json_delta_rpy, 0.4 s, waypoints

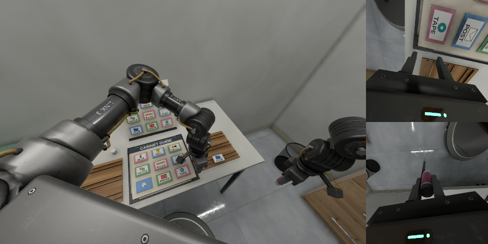R 410 -330 104, 0 0 -100, -71 71 0, 25. L 391 30 52, -5 -5 -100, 83 55 -7, 49. Base. Head 16 47. Camera 127 22 637, 66 19 -73, 28 -96 0

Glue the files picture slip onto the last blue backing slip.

{"right": {"position": {"x": 0.0, "y": -0.5, "z": -0.6}, "grip": 0.00}, "left": {"position": {"x": 80.2, "y": -91.2, "z": -3.5}, "rotation": {"roll": 2.2, "pitch": -2.0, "yaw": -1.3}}}
